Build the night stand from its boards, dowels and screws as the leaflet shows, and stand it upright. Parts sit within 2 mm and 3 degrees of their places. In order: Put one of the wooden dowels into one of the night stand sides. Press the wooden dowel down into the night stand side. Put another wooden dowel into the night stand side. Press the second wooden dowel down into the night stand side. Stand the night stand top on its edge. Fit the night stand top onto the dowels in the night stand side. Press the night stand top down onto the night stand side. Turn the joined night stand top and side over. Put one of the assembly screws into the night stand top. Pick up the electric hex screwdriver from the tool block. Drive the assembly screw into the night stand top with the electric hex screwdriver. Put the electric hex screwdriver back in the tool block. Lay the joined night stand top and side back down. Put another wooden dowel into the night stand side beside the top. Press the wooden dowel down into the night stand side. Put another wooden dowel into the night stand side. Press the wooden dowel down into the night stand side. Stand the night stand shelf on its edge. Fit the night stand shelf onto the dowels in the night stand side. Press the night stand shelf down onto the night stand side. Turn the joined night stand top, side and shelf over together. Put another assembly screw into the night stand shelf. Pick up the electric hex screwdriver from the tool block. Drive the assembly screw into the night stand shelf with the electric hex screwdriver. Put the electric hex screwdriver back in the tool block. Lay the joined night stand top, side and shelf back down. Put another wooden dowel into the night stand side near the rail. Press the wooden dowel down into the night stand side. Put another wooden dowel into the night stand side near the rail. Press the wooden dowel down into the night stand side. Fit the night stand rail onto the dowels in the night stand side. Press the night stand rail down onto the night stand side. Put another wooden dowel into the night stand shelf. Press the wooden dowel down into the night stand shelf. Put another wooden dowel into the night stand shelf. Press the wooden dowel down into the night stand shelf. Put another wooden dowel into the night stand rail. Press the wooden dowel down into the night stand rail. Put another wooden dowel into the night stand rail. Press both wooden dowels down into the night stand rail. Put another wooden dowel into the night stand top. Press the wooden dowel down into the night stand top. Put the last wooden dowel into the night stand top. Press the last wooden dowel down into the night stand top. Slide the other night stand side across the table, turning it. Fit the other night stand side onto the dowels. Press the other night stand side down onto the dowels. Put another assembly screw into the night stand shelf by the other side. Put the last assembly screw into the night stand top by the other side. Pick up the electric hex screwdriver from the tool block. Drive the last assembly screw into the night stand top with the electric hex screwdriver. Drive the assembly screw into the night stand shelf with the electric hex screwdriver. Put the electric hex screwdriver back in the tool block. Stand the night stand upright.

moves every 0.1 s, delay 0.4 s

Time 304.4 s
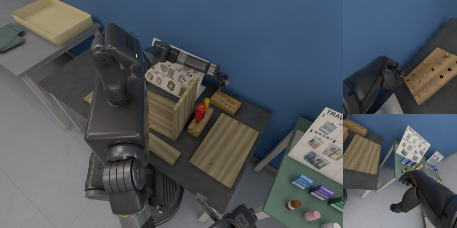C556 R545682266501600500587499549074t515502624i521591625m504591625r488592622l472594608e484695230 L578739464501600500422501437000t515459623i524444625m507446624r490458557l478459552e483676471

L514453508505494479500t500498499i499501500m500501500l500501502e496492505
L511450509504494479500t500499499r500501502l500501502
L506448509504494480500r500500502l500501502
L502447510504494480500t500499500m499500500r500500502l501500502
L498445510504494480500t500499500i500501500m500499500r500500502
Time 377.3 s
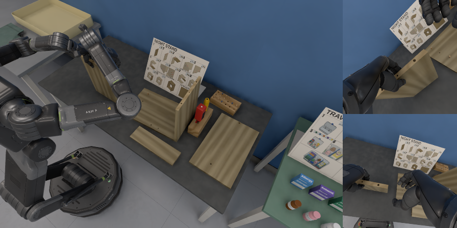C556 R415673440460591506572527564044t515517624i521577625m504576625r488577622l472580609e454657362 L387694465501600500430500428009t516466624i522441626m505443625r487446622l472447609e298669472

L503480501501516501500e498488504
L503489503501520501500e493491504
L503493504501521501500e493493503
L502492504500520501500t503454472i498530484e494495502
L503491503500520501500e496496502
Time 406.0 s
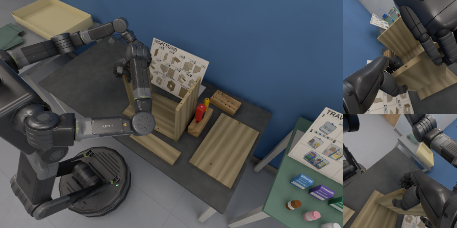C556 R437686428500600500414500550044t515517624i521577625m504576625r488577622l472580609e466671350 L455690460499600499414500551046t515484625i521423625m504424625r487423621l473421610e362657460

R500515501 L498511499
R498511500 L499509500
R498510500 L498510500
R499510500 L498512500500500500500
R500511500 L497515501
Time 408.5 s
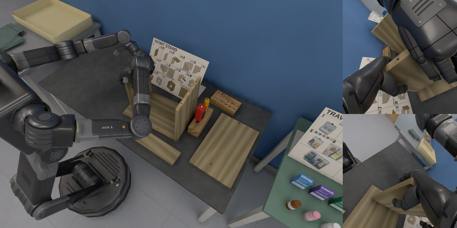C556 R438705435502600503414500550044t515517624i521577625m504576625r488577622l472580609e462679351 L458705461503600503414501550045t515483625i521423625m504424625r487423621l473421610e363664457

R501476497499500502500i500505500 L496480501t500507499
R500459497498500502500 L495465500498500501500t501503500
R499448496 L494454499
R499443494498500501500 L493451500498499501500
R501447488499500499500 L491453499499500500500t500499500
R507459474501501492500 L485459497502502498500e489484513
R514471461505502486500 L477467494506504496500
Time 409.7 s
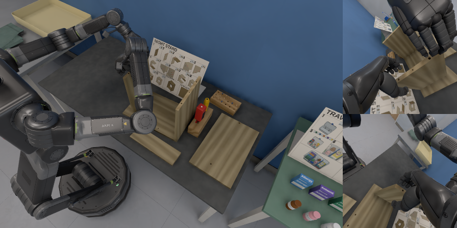C556 R444675423512599505415508552056t515512624i521582625m504582625r488582622l472584609e468665349 L451677460504600505415501553056t515489624i521418625m504418625r487417621l472415610e358653464

R530497449515501487500 L468491488512507491500
R526501456514501490500 L472492490511507492500
R523503464512500493500 L476493493510506493500
R521505470512500494500 L478493494509505494500
R524507475513500494500 L475494493511505493500
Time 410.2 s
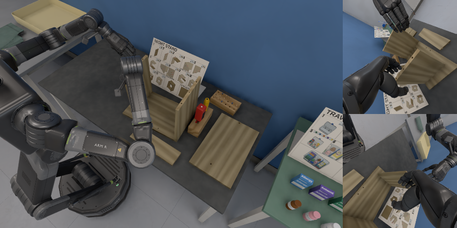C556 R459671399538589524420519557056t515512624i521582625m504582625r488582622l472584609e471661316 L436672455521594526422501562056t515489624i521418625m504418625r487417621l472415610e341658474

R527509479513501495500 L472494491512506492500
R525508486511502496500 L476495492510505493500
R520507493508502498500 L483496495507504495500
R511504498
R505502500
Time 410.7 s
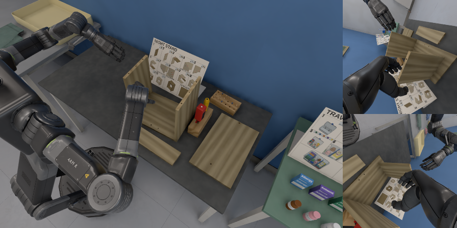C556 R471673383549576542422515561056t515511624i521582625m504582625r488582622l472585609e456640278 L424669451536585540428498569056t515489624i521418625m504418625r487417621l472415610e330660478

hold
hold
hold
L498499500
hold
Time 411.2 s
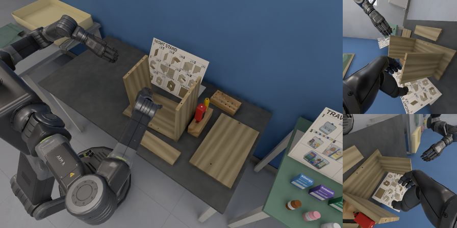C556 R478675381551571548424511564056t515511624i521582625m504582625r488582622l472584609e449628272 L419667450543579545431496572056t515489624i521418625m504418625r487417621l472415610e323661479

R498499501
R498499502
hold
R499499501
hold
hold
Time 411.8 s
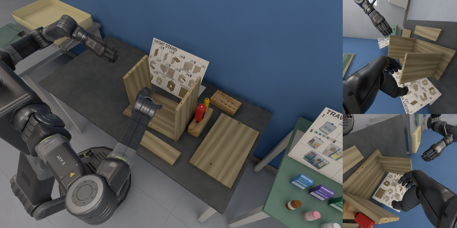C556 R478675381551571548424512564056t515511624i521582625m504582625r488582622l472584609e449628272 L419667450543579545431496572056t515489624i521418625m504418625r487417621l472415610e323661479

B498497502
B492491508
B483482516
L499498497501500500500 B474472524
B468464530
B463458536
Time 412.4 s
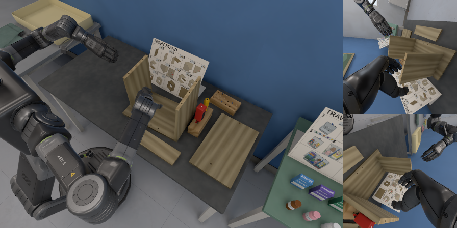C556 R478675381551571548423512563056t515511624i521582625m504582625r488582622l472584609e450628272 L419667450542579545431496572056t515489624i521418625m504418625r487417621l472415610e323661479

B459453540
B457451542
B456450543
B458452541
B461455538
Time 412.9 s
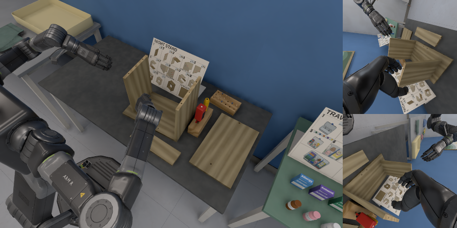C556 R478675371546571553417512555056t515511624i521582625m504582625r488582622l472584609e460628261 L413667433538578549424496565056t515489624i521418625m504418625r487417621l472415610e315661456

B466461533
B472468527
B480477519
B488487511
R498500505500499499500
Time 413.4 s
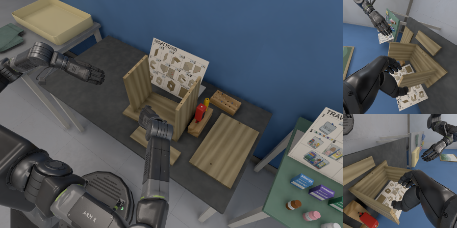C556 R482675357537571560410512542056t515511624i521582625m504582625r488582622l472584609e480628247 L408667409530578555415496553056t515489624i521418625m504418625r487417621l472415610e308661417

hold
hold
hold
R501499498
hold
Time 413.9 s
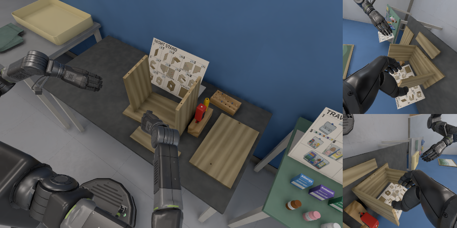C556 R484675353534571562408512537056t515511624i521582625m504582625r488582622l472584609e490629241 L407667401527578556413496548056t515489624i521418625m504418625r487417621l472415610e306661400

hold
hold
hold
hold
hold
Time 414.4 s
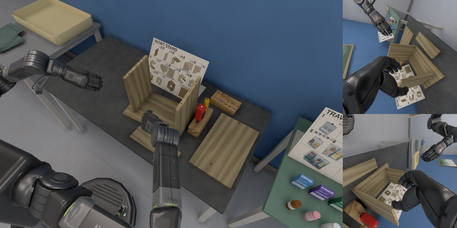C556 R484675353534571562408512537056t515511624i521582625m504582625r488582622l472584609e489628241 L407667401527579556413496548056t515489624i521418625m504418625r487417621l472415610e306661401

hold
R499502500e500504499 L499502500
R499507500e501512500 L499508501e501510501
R498515501e501520500 L499516501e502519502
R499521501e501525501 L499522501e503526503
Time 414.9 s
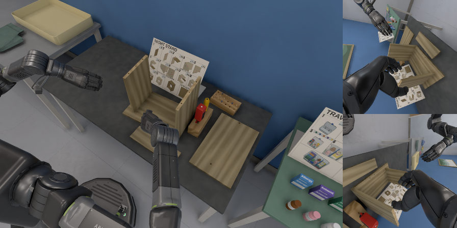C556 R484675354534571562408512537056t515511624i521582625m504582625r488582622l472584609e489628241 L407667402527579556413496548056t515489624i521418625m504418625r487417621l472415610e306661401

R499528501e501527501 L499528500e503531503
R500529501e500526501 L499529500e502532503
R499528501499500500500e500523501 L499528500499500500500e502530504
R499525500e499523501 L499526501e503528505
R499525500e499523501 L499525501e503528505
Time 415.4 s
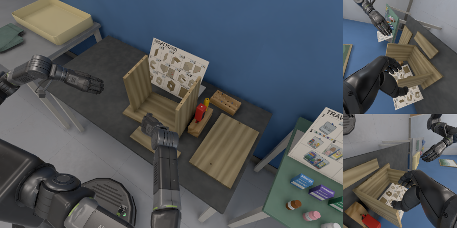C556 R484682354534571562408512537056t515511624i521582625m504582625r488582622l472584609e490635241 L407674402527579556413496548056t515489624i521418625m504418625r487417621l472415610e307667401

R499522500e499522500 L499523501e504526506
R499523501e499522500 L499524500e504527506
R499522501e498522500 L499523500e504527507
R499523501e498523500 L499523500e505528507
R499523500e498523500 L499522500e505527508
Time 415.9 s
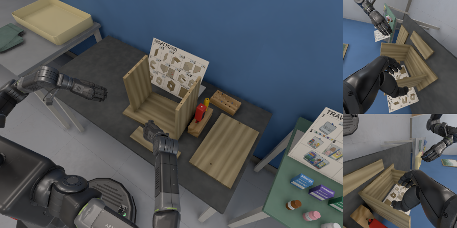C556 R484696354534571561408512537056t515511624i521582625m504582625r488582622l472584609e489647242 L407688402527579555413496548056t515489624i521418625m504418625r487417621l472415610e308682403

R499523499e497524499 L499523500e505527508
R499521499e497524499 L499521500e505526509
R499516499e496524498 L499516499e507523510
R498509500501500500500e497520498 L498509499501500500500e507516509
R498502500e498513498 L498502499
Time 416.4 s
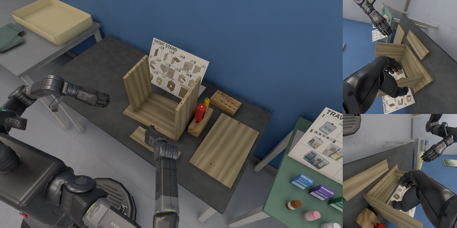C556 R484708354534571561408512537056t515511624i521582625m504582625r488582622l472584609e489657242 L407699402527579555413496548056t515489624i521418625m504418625r487417621l472415610e309695406

R499498499
hold
L499500499
hold
hold
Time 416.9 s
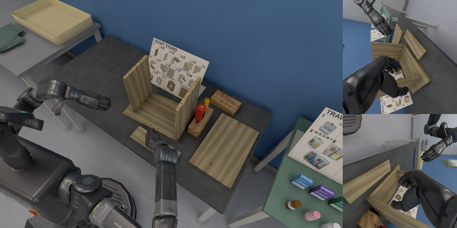C556 R484713354534571562408512537056t515511624i521582625m504582625r488582622l472584609e487667241 L407705402527579556413496548056t515489624i521418625m504418625r487417621l472415610e312705410

R502498506498499499500 L504504504502501499500
R507495513496498499500 L512509510505502498500
R514501520499497498500 L523517519509504497500
R519513523506496497500 L531523526512505496500
R522519522511497496500 L535527529513505496500
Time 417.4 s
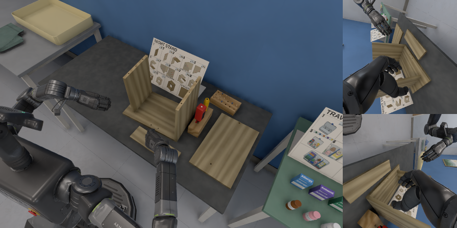C556 R484713354534571562408512537056t515511624i521582625m504582625r488582622l472584609e487667241 L407705402527579556413496548056t515489624i521418625m504418625r487417621l472415610e312704410

R523518521513501495500 L536527529514505495500
R521514520512504495500 L533524527514506496500
R518513519511505496500 L529522524513505496500
R513510516508505497500 L522516519510504497500
R508507512505504497500 L515512513506503497500
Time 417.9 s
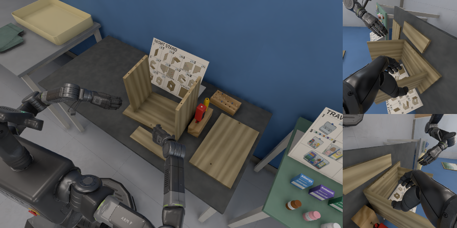C556 R492717364534565568407514533056t515511624i521582625m504582625r488582622l472584609e493673249 L421714413534567566416492553056t515489624i521418625m504418625r487417621l472415610e316710409

R504503507503503498500 L508505507504502498500
hold
R499499500
L499499499
hold
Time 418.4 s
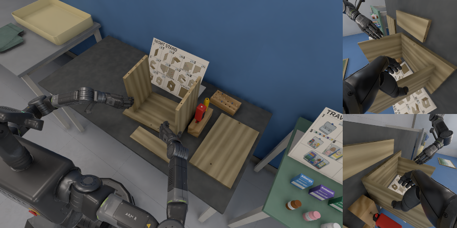C556 R500722372542553573410514542056t515511624i521582625m504582625r488582622l472584609e495677252 L433722422542554573419487557056t515489624i521418625m504418625r487417621l472415610e321715407

hold
hold
hold
hold
hold
R499498499
hold
hold
R499499500
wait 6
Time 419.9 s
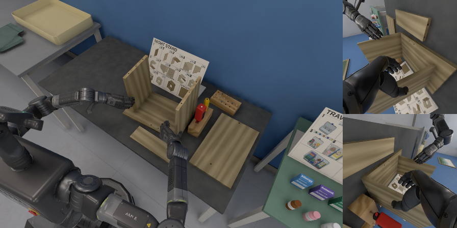C556 R501723372543553573411514543056t515511624i521582625m504582625r488582622l472584609e496677253 L433723423543553573419487557056t515489624i521418625m504418625r487417621l472415610e321716406

R501501503 L501501503
R503504507 L503504508
R506507512 L505508512
R508509515500499500500 L507510514499500500500
R507509515 L507509514
R506508514 L506508513
R505507512 L505507512
R505507511 L505507511
R504506509 L504506508
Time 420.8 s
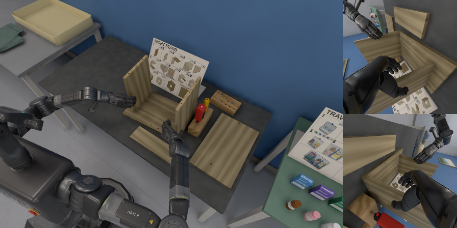C556 R503725376543553573410514542056t515511624i521582625m504582625r488582622l472584609e498681257 L436725427543553573419487557056t515489624i521418625m504418625r487417621l472415610e323716406

R503504506 L503504506
hold
hold
R499498500
hold
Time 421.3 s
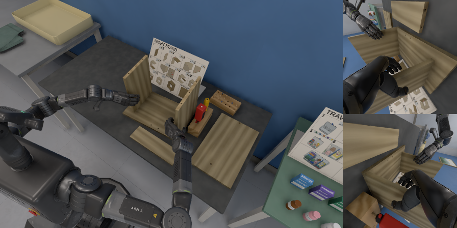C556 R506730382542553574410513542056t515511624i521582625m504582625r488582622l472584609e500687263 L439730433543554573419487557056t515489624i521418625m504418625r487417621l472415610e325717406

hold
Rt500506500i500495500m500495500r500495500l500493500 Lt500495500i500505500m500505500r500505500l500504500
hold
Rt500506500i500495500m500495500r500495500l500493500 Lt500495500i500505500m500505500r500505500
Rt500504500i500495500m500495500r500494500l500493500 Lt500496500i500505500m500505500r500505500l500503500
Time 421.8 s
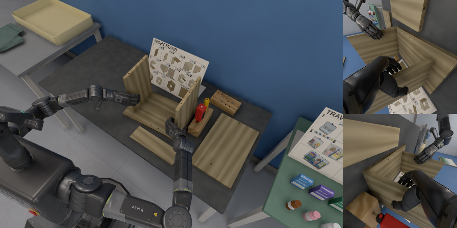C556 R507730383542553574410514542056t515511624i521582625m504582625r488582622l472584609e500687264 L439730433543554573419487557056t515489624i521418625m504418625r487417621l472415610e326717406

Rt500504500i500495500m500495500r500494500l500494500 Lt500496500i500505500m500505500r500505500l500503500
Rt500504500i500495500m500495500r500494500l501494500 Lt500496500i500505500m500505500r500505500l500503500
Rt500504500i500495500m500495500r500494500l501494500 Lt500496500i500505500m500504500r500505500l500503500
Rt500504500i500495500m500495500r500494500l500495500 Lt500496500i500505500m500504500r500504500l500503500
Rt500504500i500495500m500495500r500494500l500495500 Lt500496500i500505500m500504500r500504500l500503500
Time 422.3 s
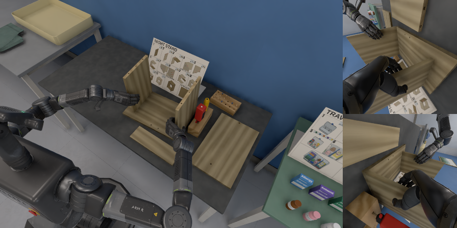C556 R507730383542553574410514542042t515518624i521575625m504575625r488575622l472574609e500687264 L439730433543554573419487557043t515483624i521425625m504425625r487424621l472420610e326717406

Rt500504500i500495500m500495500r500494500l500496500 Lt500496500i500505500m500504500r500504500l500504500
Rt500505500i500495500m500495500r500494500l500496500 Lt500496500i500505500m500504500r500504500l500504500
Rt500505500i500495500m500495500r500494499l500496500 Lt500496500i500505500m500504500r500504500l500504500
Rt500505500i500495500m500495500r500494499l500496500 Lt500496500i500505500m500504500r500504500l500504500
Rt500505500i500495500m500495500r500494500l500496500 Lt499496500i500505500m500504500r500504500l500505500
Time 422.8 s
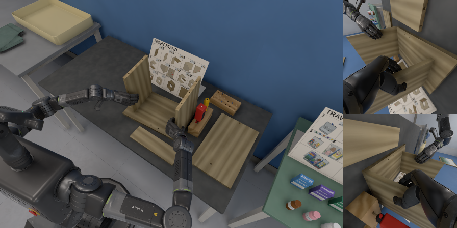C556 R507730383542553574410514542028t515524624i521567625m504567625r488565622l472566609e500687264 L439730434543554573419487557030t515477624i521433625m504432625r488431621l472425610e326717406

Rt500505500i501500500m500495500l500496500 Lt499496500i500501500m500504500r500504500l500505500
Rt500505500i500501500m500495500r499500500l500496500 Lt500496500m500505500r500504500l500506500
Rt500505499i500495499m500499500r500498499 Lt500496500m500505500r500504500l500506500
Rt501515495i499489497m500497498r500496498 Lt500495500m500505500r500504500l500506500
Rt502525490i499484495m500493496 Lt500495499i500505499m500501500r500505500l500507500
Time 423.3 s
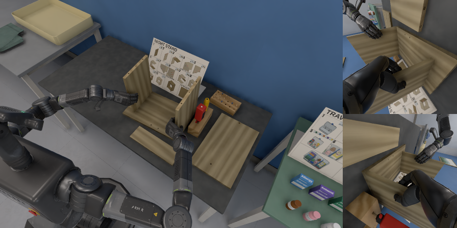C556 R507730383542553574410513542014t515531625i521562626m504560625r488556622l472559609e500687264 L439730433543554573419487557018t515471624i521439626m504438625r488438621l472432610e326717406

Rt503527488i499484494m500492496r501495498 Lt502485495i499510497m500503498
Rt502528488i499483494m500491496l500499500 Lt503475490i499515494m501506496
Rm501491496 Lt503473489i499516494m501507496r501504498
Lt503473489i499517494m501509496l500502500
hold
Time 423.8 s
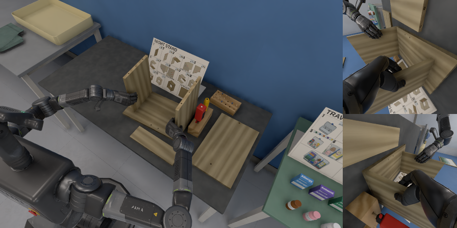C556 R507730383542553574410514542010t516534624i521561626m504559625r487556622l472556609e500687264 L439730433543554573419487557013t515468625i521439626m504441626r487444622l472442610e326717406

hold
Lr500503499
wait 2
B501504500
B502511500
B503520500
B504529501
R494498502499500500500 B505537501
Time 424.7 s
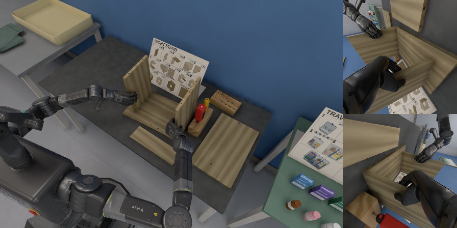C556 R507730383542553574410514542010t516534624i520561626m504558625r488556622l472555609e500687264 L439730433543554573419487557010t515466624i520440626m505442625r488444622l472445610e326717406

B507544501
B508551501
B508555501
Lt502474489m500509496r501505498 B509561501
B510565501
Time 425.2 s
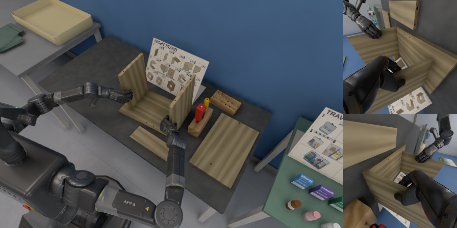C556 R498730389543553573410514542010t516534624i520560626m504558625r488555622l472555609e490687270 L430730439543554573419487557010t515466624i520440626m505442625r487444622l472445610e316717412

B510568501
B511570500
B511571500
B511572501
B510571501
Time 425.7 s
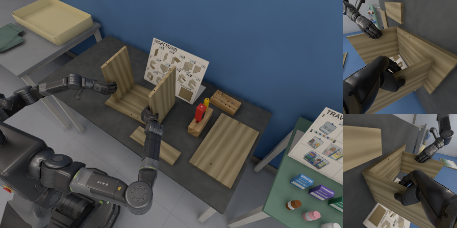C556 R471730405542553573410514542010t516534624i520560626m504558625r488555621l472555609e464687286 L404730455543554573419487557010t515466624i520440626m504442625r488444622l472445610e289717428

B511570501
B510567500
B509562501
B509558501
Rt501528488r500497499 B509553501
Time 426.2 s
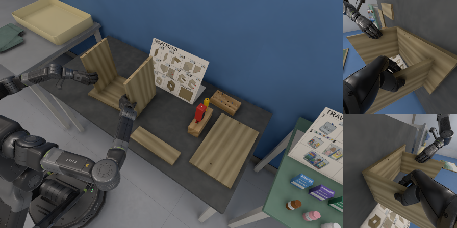C556 R438730426542553573410514542010t516534624i520560626m504558625r488555621l472555609e432687306 L371730476543554573419487557010t515466624i520440626m504442625r488444622l472445610e257717448

B507546500
B506539500
Rt500525490i500485495m500493497 B505532500
Rt499521492i500487496m500494498 B503524500
B502516500
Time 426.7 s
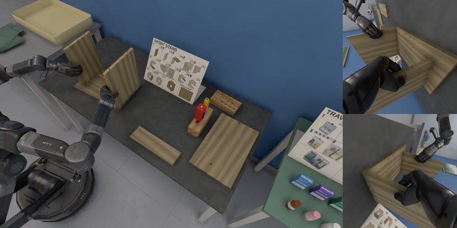C556 R410730443542553573410514541010t516534624i520560626m504558625r488555622l472555609e404687324 L342730493542554573419487557010t515466624i520440626m504442625r488444622l472445610e229717465

Rt499520493i500488496 B501508500
hold
Rt499522492i500487495
R499499500t500523491m500494497
Rt500526489i499485494m500493496
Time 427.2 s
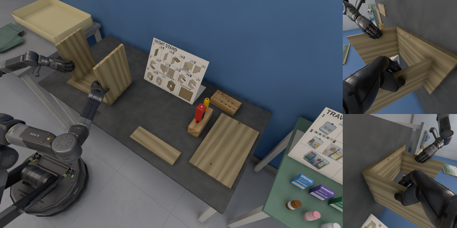C556 R396730451542553573410514541010t516533624i521560626m504558625r487555622l472555609e390687332 L328730501542554573419487557010t515466624i520440626m504442625r488444622l472445610e215717473

Rt500527489
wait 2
R497498498500502500500 L500499502500502500500
R496498496500503500500 L502498504500503500500
R494498494500504500500t500528488i498484494 L503498506500504500500
R494498493500504499500 L504498507500505499500t501474489r500504498
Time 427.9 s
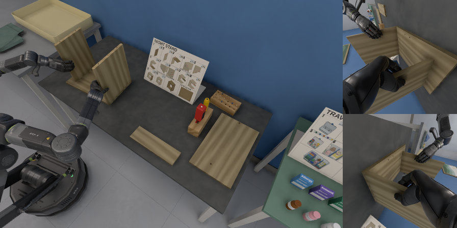C556 R396730452542553574410513541010t516534624i522560626m504558625r487555622l472555609e390687332 L328730501542554573419487557010t515466624i520440626m504442625r488444622l472445610e214717473

R493498493500505499500 L504498506500505499500
R494497493501505500500 L503498505500504499500
R495497495 L502497503
hold
hold
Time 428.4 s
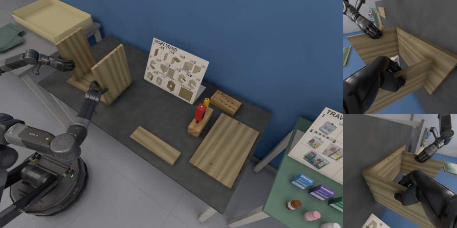C556 R394730450545553572412514545010t515534624i520560626m503558625r487556622l472555609e389686331 L329730503546554571422487561010t516466624i520440626m504442625r488445621l472445610e215715474

hold
R499498498 L500499500
hold
Re500497500 L500499500500501500500e501496498
Ri500483493m501492496r501495498e500495501 Le501493496
Re500493501 Le501491494
R499499498e500493502 L500500500e501491493
Re500492502 Le501490492
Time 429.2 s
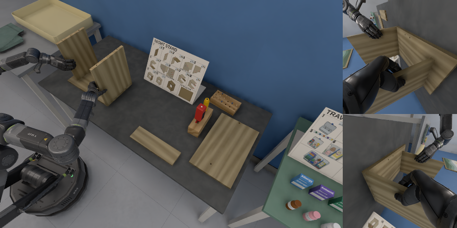C556 R393730449548553570414513549010t515534624i520560626m503558625r487556622l472555609e389685329 L330730504548554569424487563010t515466624i520440626m504442625r487445621l472445610e215714474

Re500491502 Le502489491
Re499489503 Le502487490
Re499488503 Lt500474489e502486489
Re499488503 Le503484489
Re499488504 Le503484489
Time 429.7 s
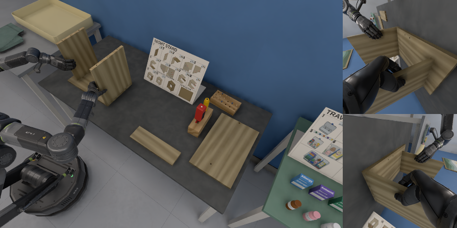C556 R393730449548553570414513549010t515534624i521560626m504558625r488556622l472555609e389682330 L330730505549554569424487564010t515466624i520440626m504442625r487445621l472445610e215710471

Re498488504 Le504483489
Re498488504 Le504483489
Re498489504 Le505484489
Re497489504 Le506484489
Re497490504 Le506484489
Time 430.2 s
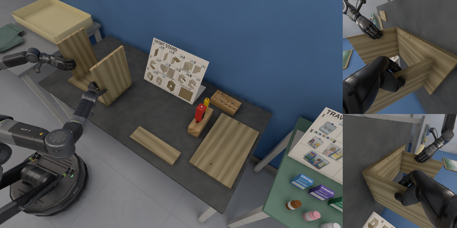C556 R393730449548553570414513549010t515534624i521560626m504558625r488556622l472555609e388677331 L330730505549554569424487564010t515466624i520440626m504442625r487445621l472445610e216703467

Re496491503 Le506484489
Re496492503 Le507484489
Re495492503 L500499500e507484489
Re495493503 Le508484489
R499498499e494494502 Le508485489
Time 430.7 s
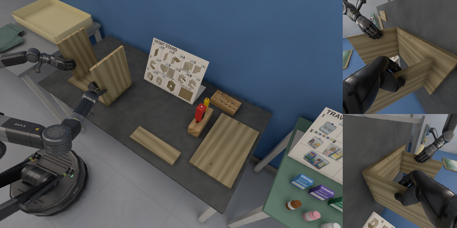C556 R393730449548553570414513549010t515534624i521560626m504558625r488556622l472555609e387671333 L330730505549554569424487564010t515466624i520440626m504442625r487445621l472445610e217695462

Re494495502 Le509485489
Re493495502 Le509486489
R499498498e493496502 Le510486489
Re493496501 L500498499e510486488
Re493497501 Le509489490
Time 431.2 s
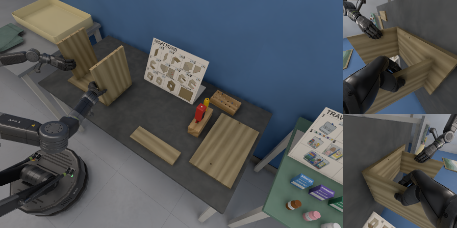C556 R393730449548553570414513549010t515534624i521560626m504558625r488556622l472555609e385668335 L330730505549554568424487564010t515466624i520440626m504442625r487445621l472445610e220687457

Re495497501 Le508491492
Re496498501 Le506494494
hold
R499497498e498499500 Le504497497
Re499499500
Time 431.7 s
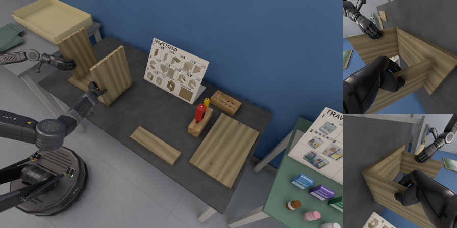C556 R393730449548553570414513549010t515534624i521560626m504558625r488556622l472555609e382666336 L330730505549554568424487564010t515466624i520440626m504442625r487445621l472445610e224681452

hold
hold
hold
hold
R498497498 L499498499
